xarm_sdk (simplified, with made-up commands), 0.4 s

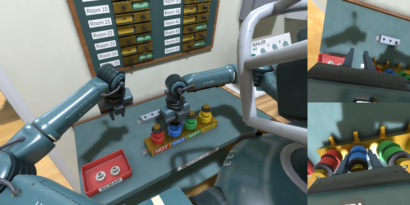R 422 7 64, -1 1 -100, 10 -99 -1, 54. L 499 212 163, 37 2 -93, 6 -100 0, 29. Base. Camera 7 243 552, 76 -28 -59, -39 -92 -7
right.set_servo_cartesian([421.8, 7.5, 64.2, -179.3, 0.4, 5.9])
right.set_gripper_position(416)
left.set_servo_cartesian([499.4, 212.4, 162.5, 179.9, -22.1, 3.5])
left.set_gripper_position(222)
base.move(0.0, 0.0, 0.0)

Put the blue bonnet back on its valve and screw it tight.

right.set_servo_cartesian([422.0, 7.7, 64.0, -179.3, 0.7, 2.3])
right.set_gripper_position(348)
left.set_servo_cartesian([499.6, 212.3, 162.2, 179.9, -22.0, 3.5])
